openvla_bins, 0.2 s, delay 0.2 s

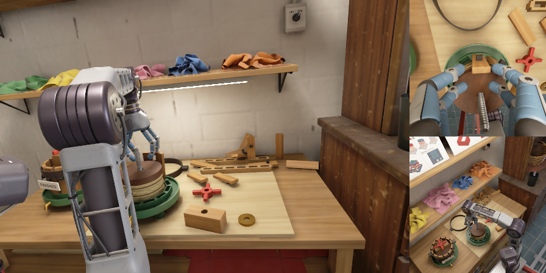R -210 61 821, 17 94 30, 98 -13 -16, 45, tips 19 -29 146, 18 32 146, -18 28 146, -18 -28 146. Base. Camera 458, -11 -95 -31

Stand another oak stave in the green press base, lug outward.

136 120 125 146 156 148 89 128 128 128 128 127 128 128 128 128 128 128 128 128 128 128
